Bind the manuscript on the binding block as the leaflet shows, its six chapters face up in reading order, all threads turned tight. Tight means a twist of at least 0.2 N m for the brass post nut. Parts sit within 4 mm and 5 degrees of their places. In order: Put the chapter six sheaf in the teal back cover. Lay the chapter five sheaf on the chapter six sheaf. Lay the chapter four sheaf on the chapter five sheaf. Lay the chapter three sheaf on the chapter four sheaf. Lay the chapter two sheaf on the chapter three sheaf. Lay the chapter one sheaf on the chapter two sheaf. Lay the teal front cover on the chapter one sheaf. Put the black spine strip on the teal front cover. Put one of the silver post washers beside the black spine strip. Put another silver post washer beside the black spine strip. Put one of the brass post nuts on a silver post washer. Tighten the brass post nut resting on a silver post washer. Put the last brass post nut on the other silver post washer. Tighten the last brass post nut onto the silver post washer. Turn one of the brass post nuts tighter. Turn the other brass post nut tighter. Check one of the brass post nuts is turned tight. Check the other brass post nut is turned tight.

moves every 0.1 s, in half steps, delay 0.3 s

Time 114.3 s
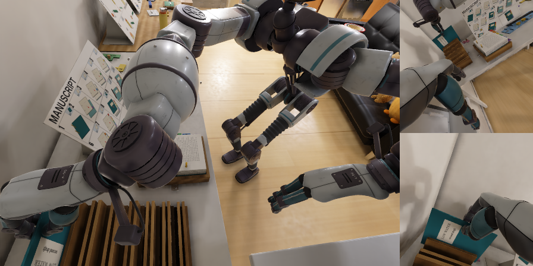C550 R439595271462591481408460494000t522548653i529567654m506568654e496561398 L574615295500600500599500512119t522514652i530370654m506370654e710553322

R502450508502498479500
R509442516501498481500
R516436533498500486500
R523434549495504489500e454444555
R532444566490512486500e441444576
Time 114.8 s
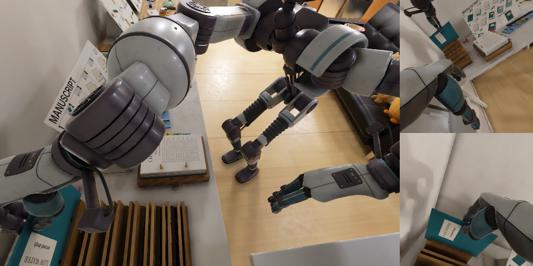C550 R439586271477596482403475492000t522548653i530566654m506568654e500556397 L574615295500600500599500512119t522514652i530370654m506370654e710553322

R539464576485516479500
R539490576484518475500
R537508575484520474500
R536518573484522474500
R538518572484522474500
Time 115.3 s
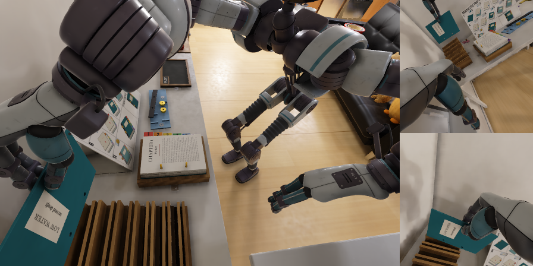C550 R447572285488596476401488500000t522547653i530566654m506567654e487544412 L574615295500600500599500512119t522514652i530370654m506370654e710554322

R538518572484520474500
R539518574483520472500t503521492
R537518575483522472500
R538518572484522474500
R538520572484520474500
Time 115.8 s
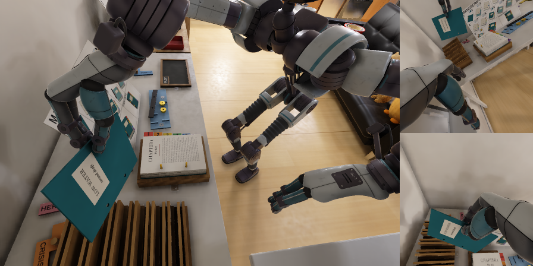C550 R458575304503592460402511519000t522547653i530566654m506567654e471547433 L574615295500600500599500512119t522514652i530370654m506370654e710554322

R540520572484520474500
R538520572484520474500
R540520572484520474500
R538520572483520472500
R537522568484520474500
